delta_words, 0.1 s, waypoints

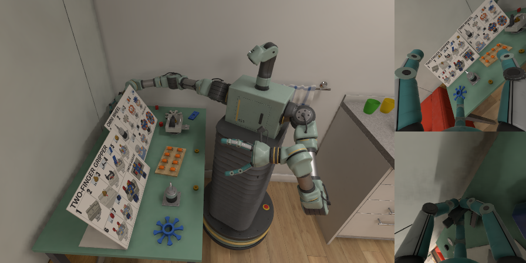R -548 866 1262, -62 74 -28, 79 59 -18, 12, tips 0 -12 147, 8 3 146, -18 11 150. L 136 590 618, -92 23 33, 36 14 92, 142, tips 0 82 147, 71 -41 147, -71 -41 147. Base. Camera 1711, 2 62 78, 100 -3 0

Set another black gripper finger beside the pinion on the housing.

R up 27 tipaway 0 close 11t500501500i492505497m510495497 L down 1 tipaway 0 B500500500
